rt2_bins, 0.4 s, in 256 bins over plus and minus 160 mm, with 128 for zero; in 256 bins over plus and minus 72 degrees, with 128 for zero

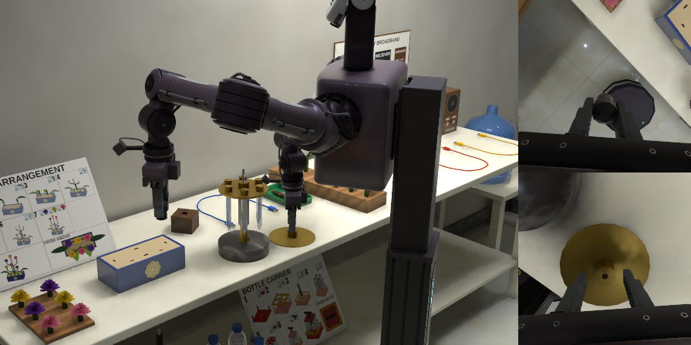R 293 -277 45, 0 0 -100, 35 -94 0, 50. L 420 342 329, 0 0 -100, 19 -98 0, 31. Base. Camera -281 1675 967, 31 -89 -35, -94 -33 0

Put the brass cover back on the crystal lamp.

0 128 128 109 128 128 128 139 128 128 128 128 128 128 207 128 128 128
